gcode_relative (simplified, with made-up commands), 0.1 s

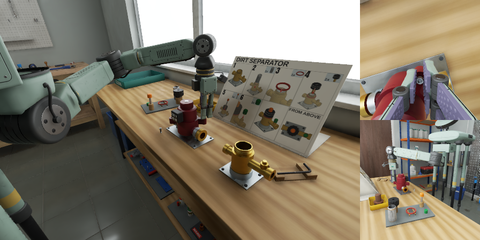R 705 -148 96, 0 0 -100, -54 -84 0, 9. Base. Camera 178 -501 390, 65 61 -45, 65 -75 -7

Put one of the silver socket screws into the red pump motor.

G91 G1 X-0.6 Y-1.3 Z0.0 A0.0 B-0.1 C-12.8 S6.2
